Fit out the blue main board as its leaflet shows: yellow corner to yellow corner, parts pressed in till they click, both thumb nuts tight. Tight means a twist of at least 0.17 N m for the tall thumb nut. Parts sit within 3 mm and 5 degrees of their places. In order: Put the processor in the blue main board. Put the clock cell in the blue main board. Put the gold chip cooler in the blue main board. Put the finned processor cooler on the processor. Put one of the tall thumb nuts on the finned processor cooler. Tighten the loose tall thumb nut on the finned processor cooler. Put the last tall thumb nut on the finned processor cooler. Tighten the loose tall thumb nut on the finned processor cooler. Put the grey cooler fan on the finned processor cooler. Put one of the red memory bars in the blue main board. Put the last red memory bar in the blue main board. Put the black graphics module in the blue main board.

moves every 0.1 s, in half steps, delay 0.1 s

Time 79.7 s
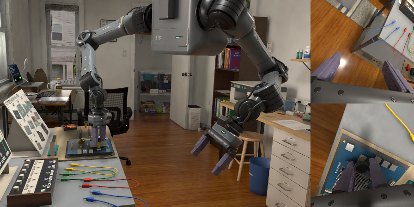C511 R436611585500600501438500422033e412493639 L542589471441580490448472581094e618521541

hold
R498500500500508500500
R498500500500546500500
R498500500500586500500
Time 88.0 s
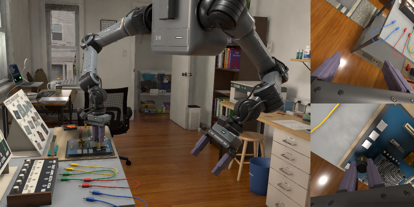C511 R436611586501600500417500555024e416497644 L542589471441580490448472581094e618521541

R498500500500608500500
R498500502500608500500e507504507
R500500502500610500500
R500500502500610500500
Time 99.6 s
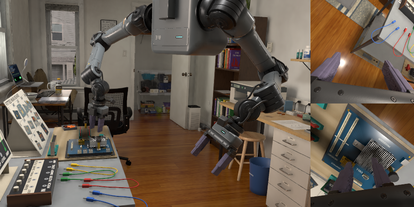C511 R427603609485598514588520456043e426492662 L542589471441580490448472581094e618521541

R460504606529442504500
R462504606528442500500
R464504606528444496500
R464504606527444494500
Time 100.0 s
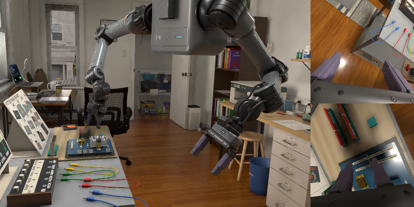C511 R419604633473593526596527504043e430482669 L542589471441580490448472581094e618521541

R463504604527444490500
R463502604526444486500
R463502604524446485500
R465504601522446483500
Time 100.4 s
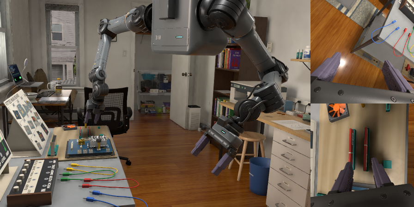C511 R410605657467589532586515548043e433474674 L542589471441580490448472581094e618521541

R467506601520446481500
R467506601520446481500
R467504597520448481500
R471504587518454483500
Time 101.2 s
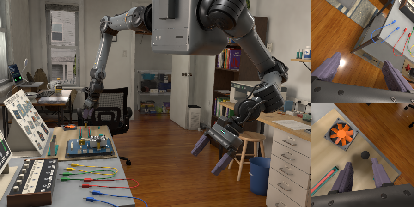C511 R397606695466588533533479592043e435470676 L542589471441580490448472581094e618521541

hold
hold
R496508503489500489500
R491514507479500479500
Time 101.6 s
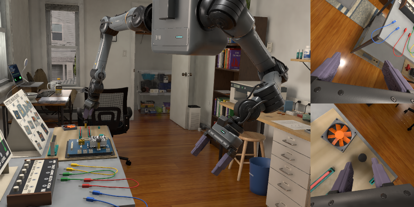C511 R396607697466588533531477592043e435470676 L542589471441580490448472581094e618521541

R489514510474500475500
R489518510472500471500
R491518509472500469500
R491518509472500471500
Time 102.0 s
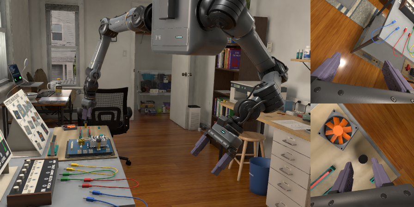C511 R394610699484597516527489596043e434473675 L542589471441580490448472581094e618521541

R493522505479500481500
R498528500489500489500
R500526500495500495500
R500520502e492524487
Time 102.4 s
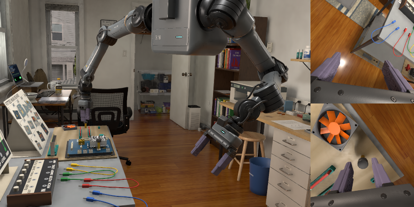C511 R393615700499600500526500596043e433485671 L542589471441580490448472581094e618521541

R500512502500500500500
hold
R500502502
hold
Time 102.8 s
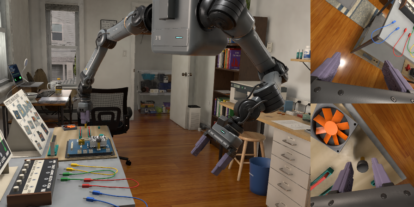C511 R393618701500600499526500596043e432488670 L542589471441580490448472581094e618521541

hold
hold
R502500500
R504500499
hold
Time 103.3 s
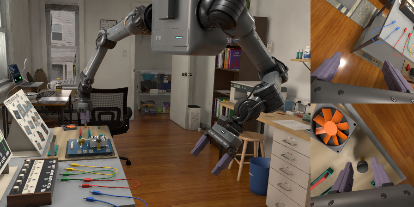C511 R393618701500600500526500596043e432488670 L542589471441580490448472581094e618521541

hold
hold
R500500500500502500460
R500500500500502500460
R500500500500500500460
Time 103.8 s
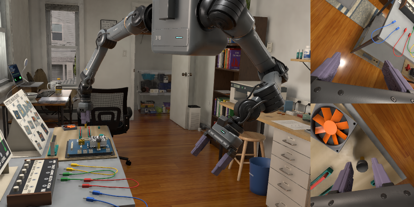C511 R393618701500600500527500596043e432488670 L542589471441580490448472581094e618521541

hold
hold
R500500500500500500467
hold
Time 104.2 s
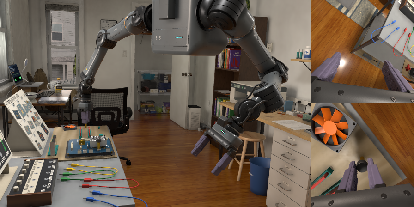C511 R393618701500600500527500596024e432488670 L542589471441580490448472581094e618521541

hold
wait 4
R501476494500496500500
R506454483500486500500
R515446460500466500500
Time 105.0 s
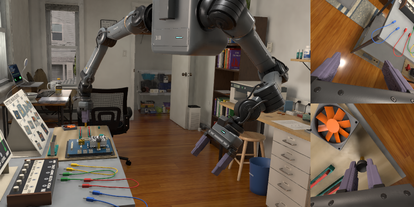C511 R394615699500600500524500597023e432486671 L542589470441580490448472581094e618521541

R527456432500446498500
R535470417500436498500
R537482414500432500500
R535488413500432500500
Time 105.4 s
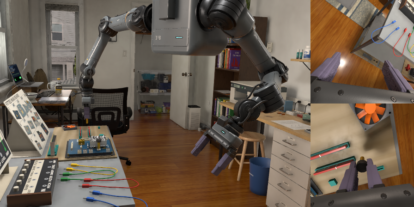C511 R400606684500600500483500598023e435470676 L542589471441580490448472581094e618521541

R535492415500432498500
R533492413498432498500
R535492415498432500500
R535492415500432500500
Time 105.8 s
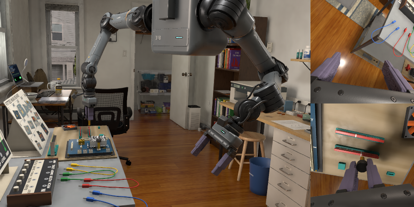C511 R408604665500600500435500576023e436466677 L542589471441580490448472581094e618521541

R535492415500432500500
R535492415500434498500
R537494414500432498500
R535494413500432500500
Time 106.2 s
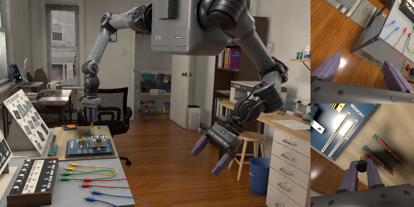C511 R416602646500600500406500533023e435466676 L542589471441580490448472581094e618521541

R535492415500434500500
R535494417500434500500
R534500421500436500500
R529508432500446500500
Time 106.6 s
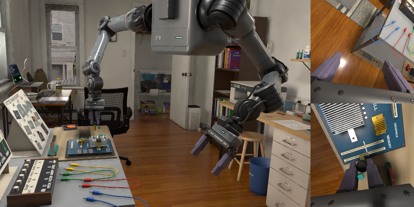C511 R424601627500600500402500482023e433471674 L542589471441580490448472581094e618521541

R523514444500456500500
R514518466500474498500
R504518485500490498500
R502512498500496500500
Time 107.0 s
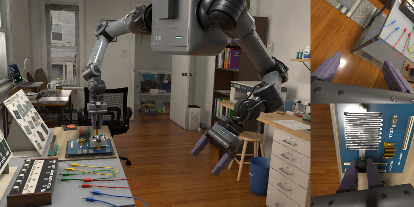C511 R428605617500600500410500456023e430480670 L542589470441580490448472581094e618521541

hold
R500500500
hold
hold
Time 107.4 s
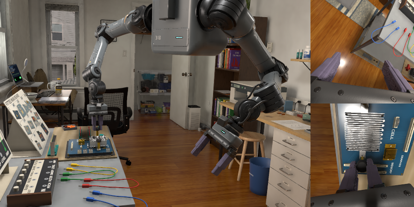C511 R428606617500600500411500455023e430481670 L542589471441580490448472581094e618521541

hold
R498506502
R499510504
R501510504
R500508502
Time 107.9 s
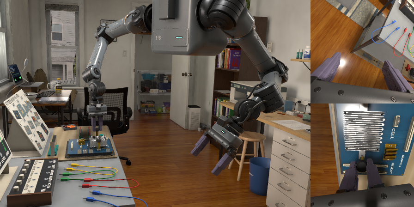C511 R428607618500600500411500455023e430482669 L542589471441580490448472581094e618521541

R500508500
R500510500
R500510500
R500508500
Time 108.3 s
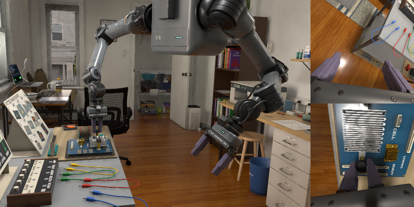C511 R428609618500600500411500455023e429483669 L542589471441580490448472581094e618521541

hold
R500500498498500500500
R500500500
hold
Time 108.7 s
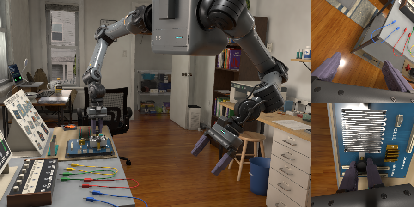C511 R428610618500600500411500455023e429484669 L542589471441580490448472581094e618521541

R500500500500506500500
R500500500500546500500
R500500500500588500500
R500500500500604500500e495498495
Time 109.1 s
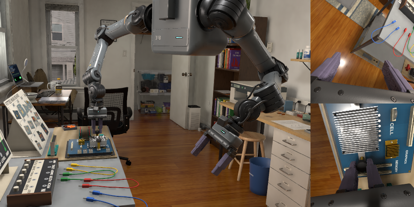C511 R428610618500600500402500478023e430484669 L542589471441580490448472581094e618521541

R500500500500608500500
R500500500500608500500
R498500500500608500500
R498500500500608500500
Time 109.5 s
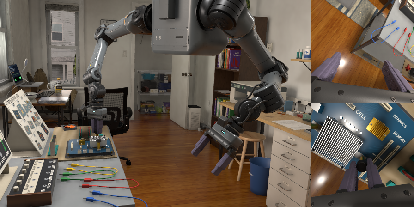C511 R428610618500600500424500565023e429483669 L542589471441580490448472581094e618521541

R498500500500608500500
R498500500500608500500
R498500502500608500500
R498500502500610500500
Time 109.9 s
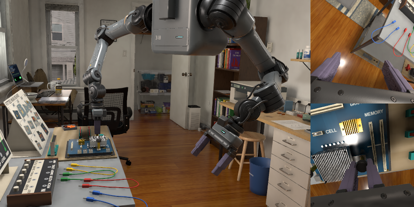C511 R428610618500600500486500599023e430484669 L542589471441580490448472581094e618521541

R498500502500610500500
R498500502500608500500
R498500502500606500500
R499500504500608500500
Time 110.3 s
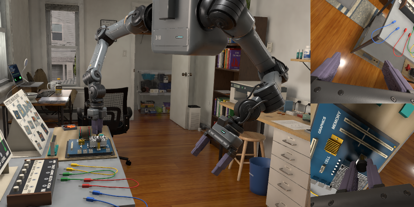C511 R428610617500600500564500577023e430484669 L542589470441580490448472581094e618521541

R499500504500608500500
R501500504500608500500
R501500504500608500500
R501500504500610500500
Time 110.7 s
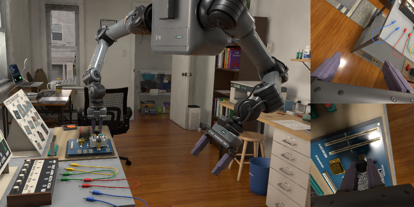C511 R428610617500600500600500494023e431485669 L542589470441580490448472581094e618521541

R501500504500610500500
R501500504500608500500
R502500502500608498500
R502500502500608498500
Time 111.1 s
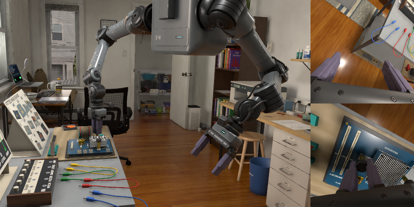C511 R428610617500600500570500429023e431485670 L542589470441580490448472581094e618521541

R502500502500608498500
R502500502500608498500e496498497
R502500502500600498500
R502500502500562498500
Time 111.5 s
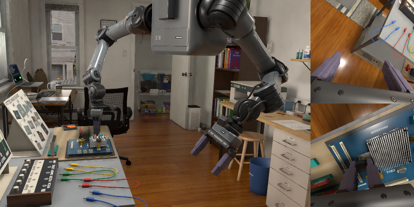C511 R428610618500600500496500400023e431485670 L542589471441580490448472581094e618521541

R502500500500522500500
hold
hold
R502500500500500500510
hold
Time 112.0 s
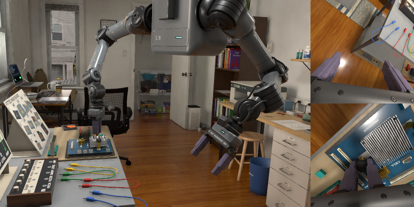C511 R428610618500600500477500403024e431485670 L542589471441580490448472581094e618521541

hold
hold
R500500500500492500500
R498500500500454500500
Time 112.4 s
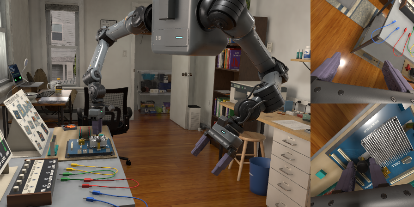C511 R428610618500600500478500402034e431485670 L542589471441580490448472581094e618521541

R498500500500412500500
R500500500500394500500
R500500500500392500500
R500500500500392500500
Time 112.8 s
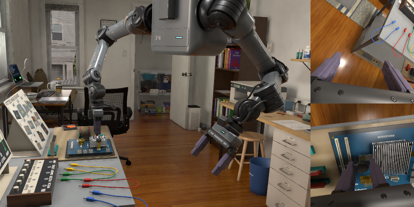C511 R428610618500600500542500409034e431485669 L542589471441580490448472581094e618521541

R500500500500392500500
R500500502500392500500
R500500502500392500500
R500500500500392500500
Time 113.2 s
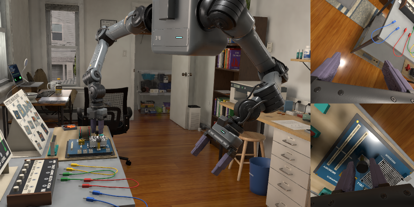C511 R428610618500600500595500470034e431485669 L542589471441580490448472581094e618521541

R500500500500392500500
R500500500500392500500
R498500500500392500500
R498500500500392500500
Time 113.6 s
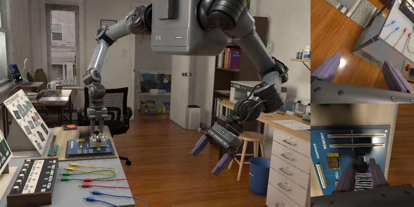C511 R428610618500600500581500559034e430485669 L542589471441580490448472581094e618521541

R500500500500392500500
R500500500500392500500
R500500500500392500500
R500500500500392500500
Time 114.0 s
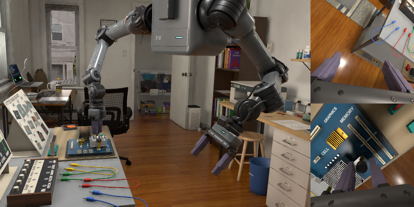C511 R428610618500600500521500598034e430485669 L542589471441580490448472581094e618521541

R500500498500392500500e493496495
R500500498500392500500
R498500498498392500500
R502500502500392500500
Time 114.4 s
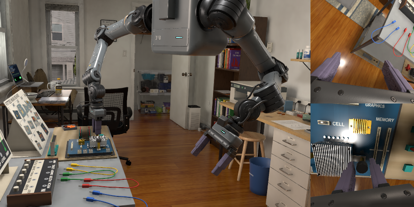C511 R428610618500600500442500581034e429484668 L542589471441580490448472581094e618521541

R500500500500392500500
R500500498500392500500
R500500498500392500500
R502500500500392500500
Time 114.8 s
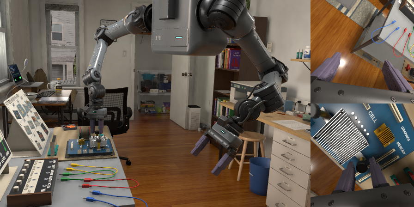C511 R428610618500600500401500512034e429484668 L542589471441580490448472581094e618521541

R502500500500400500500
R500500500500438500500
R500500500500478500500
hold
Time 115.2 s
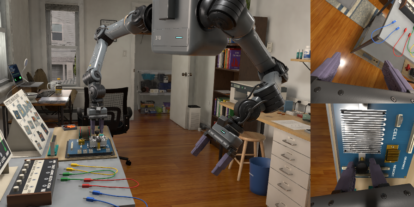C511 R428610617500600500411500455034e429484668 L542589471441580490448472581094e618521541

hold
R500500500500502500467
hold
hold
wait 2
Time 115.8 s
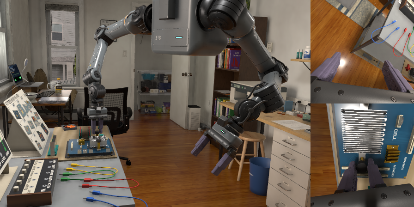C511 R428610618500600500411500455024e429484668 L542589471441580490448472581094e618521541

hold
R500500500500506500500
R498500500500546500500
R498500500500588500500
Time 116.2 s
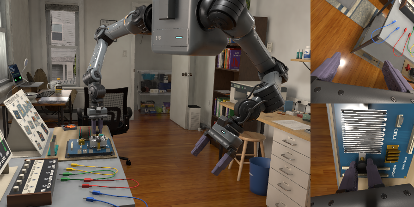C511 R428610618500600500410500457024e429484668 L542589471441580490448472581094e618521541

R498500500500604500500
R498500500500608500500
R498500502500608500500
R498500502500608500500
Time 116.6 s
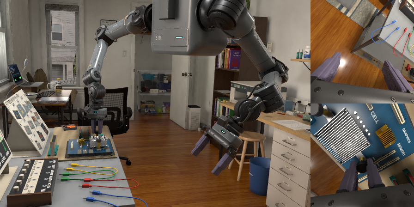C511 R428610618500600500404500529024e429484669 L542589471441580490448472581094e618521541

R498500502500608500500
R498500502500608500500
R498500502500608500500
R498500502500608500500
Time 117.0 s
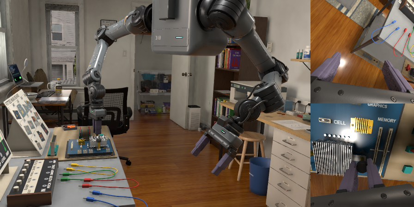C511 R428610618500600500456500590024e430485669 L542589470441580490448472581094e618521541

R498500502500608500500e496494499
R500500502500610500500
R501500504500610500500
R501500504500608500500
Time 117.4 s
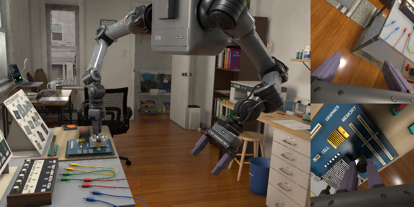C511 R428610618500600500538500593024e430484669 L542589470441580490448472581094e618521541

R500500502500608500500
R500500502500608500500
R500500502500608500500
R502500502500608500500
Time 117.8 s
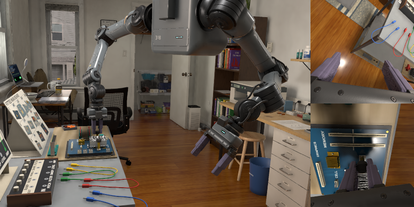C511 R428610618500600500594500535024e430485669 L542589471441580490448472581094e618521541

R502500502500608500500
R502500502500608500500
R502500502500608500500
R502500502500608500500
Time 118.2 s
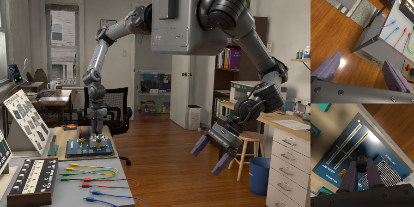C511 R428610618500600500584500445024e431485669 L542589470441580490448472581094e618521541

R502500500500608500500
R500500500500608500500
R500500500500608500500
R500500500500602500500
